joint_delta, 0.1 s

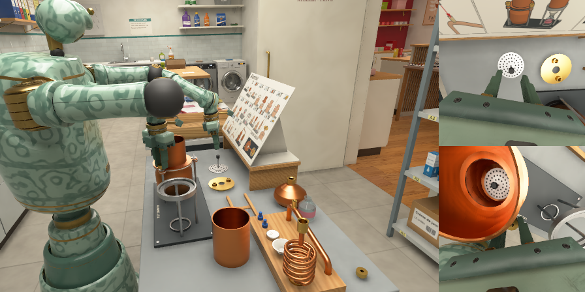R joints 102 23 -107 124 111 -89 88, 340 -57 171, 0 0 -100, 65 -76 0, 25. L joints 96 30 -110 76 109 -74 53, 592 195 121, 15 -4 -99, -27 -96 0, 40. Torso joints 321. Base. Camera 355 -977 582, 19 91 -36, 98 -22 -3

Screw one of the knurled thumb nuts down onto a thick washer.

R532490471500499539758515 L502501500501501499501500 T499 B500500500
